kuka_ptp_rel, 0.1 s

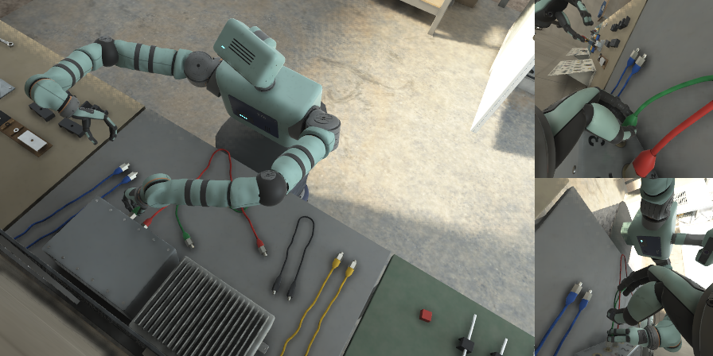R joints 77 85 -41 85 -84 129 8, 494 -315 154, 29 44 -85, -84 54 0, 34, tips 13 16 104, 20 63 106, 5 63 105. L joints 118 28 -92 71 -74 47 129, 591 -123 56, 25 -1 -97, 4 100 0, 13, tips 12 -25 104, 21 -51 106, 5 -51 105. Torso joints 138. Base. Camera 889 424 1141, -49 -22 -85, -54 84 9

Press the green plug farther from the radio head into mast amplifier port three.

R: PTP_REL {A1 0.06, A2 -0.09, A3 -0.06, A4 -0.10, A5 -0.08, A6 0.05, A7 -0.03}
R: GRIP(34.2)
L: PTP_REL {A1 -0.17, A2 -0.23, A3 0.16, A4 -0.78, A5 0.24, A6 0.39, A7 -0.80}
L: GRIP(0.6)
